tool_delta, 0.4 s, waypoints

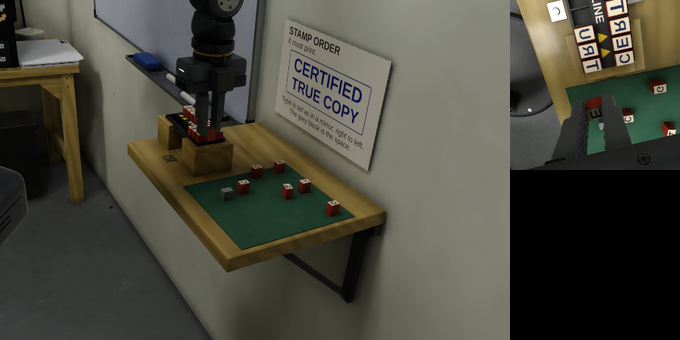R -46 369 847, 0 100 -1, 81 0 59, 16. Base. Camera 1304, 4 47 88, 100 -9 0

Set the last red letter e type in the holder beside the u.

R576510502500501507484 B500500500
